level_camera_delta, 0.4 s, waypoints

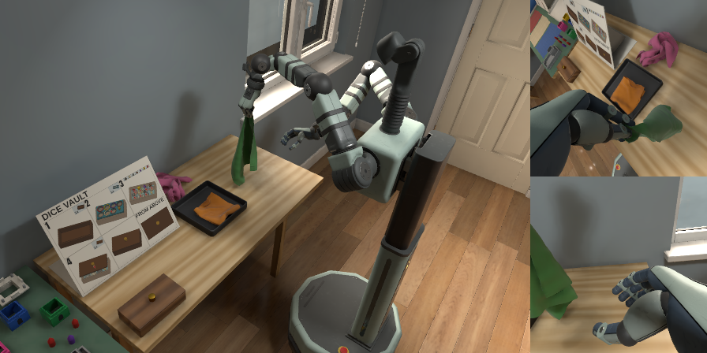R 172 1014 1519, -67 58 -46, -56 2 83, 44, tips 13 11 104, 18 67 105, 3 68 105, -10 68 102. L 3 824 1430, 21 92 33, 60 -39 70, 0, tips 12 -39 105, 22 -43 106, 1 -41 106, -8 -36 47. Base. Camera 1194, 5 62 79, 100 -8 0

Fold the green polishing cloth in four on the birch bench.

R491493481490518506501t500500500i500500500m500499500r500500500 L496499497503479497500t502485494i495510496m502507495r500501501
